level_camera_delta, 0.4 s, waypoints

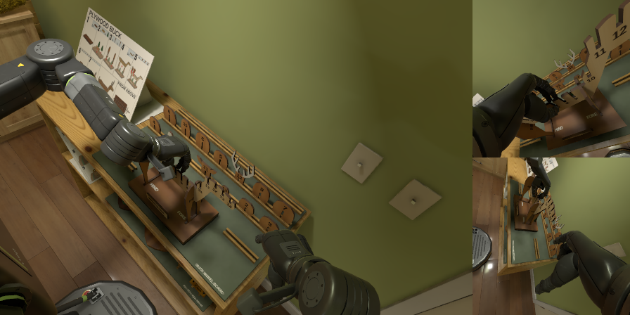R 136 547 189, 0 100 0, -20 0 98, 72, tips 15 -12 123, 15 106 124, 6 43 75, -10 40 66, -22 39 60. L -72 639 471, 5 100 6, -64 8 -76, 15, tips 15 -32 124, 24 -61 125, 6 -62 125, -10 -40 66, -21 -39 60. Base. Camera 1703, 11 76 64, 99 -14 0

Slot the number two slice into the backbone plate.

R504497527502511506476t500517502i500483502m500500500r500500499l500500500 L494474504500503500500t500500500i500500500m500500500r500500500l500500500 B500500500
